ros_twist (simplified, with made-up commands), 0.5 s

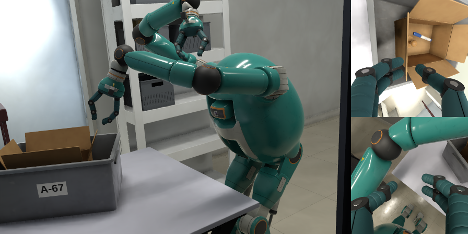R 350 102 1201, 38 47 -79, 65 -75 -13, 42, tips 0 -30 145, 12 29 147, -12 29 146. L 669 -26 1012, 43 -19 -88, 79 -40 47, 19, tips 0 19 145, 12 -18 146, -12 -17 146. Camera 1057 1126 1295, -50 -83 -25, -84 53 -8

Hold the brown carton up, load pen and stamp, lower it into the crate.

right_twist: {linear: {x: 0.000, y: 0.000, z: 0.000}, angular: {x: 0.00, y: 0.00, z: 0.00}}
right_gripper: {position: 0.042}
right_thumb: {thumb_x: 0.000, thumb_y: 0.000, thumb_z: 0.000}
right_index: {index_x: 0.000, index_y: 0.000, index_z: 0.000}
right_middle: {middle_x: 0.000, middle_y: 0.000, middle_z: 0.000}
left_twist: {linear: {x: 0.001, y: 0.000, z: 0.056}, angular: {x: -0.03, y: -0.06, z: 0.00}}
left_gripper: {position: 0.019}
left_thumb: {thumb_x: 0.000, thumb_y: 0.000, thumb_z: 0.000}
left_index: {index_x: 0.000, index_y: 0.000, index_z: 0.000}
left_middle: {middle_x: 0.000, middle_y: 0.000, middle_z: 0.000}
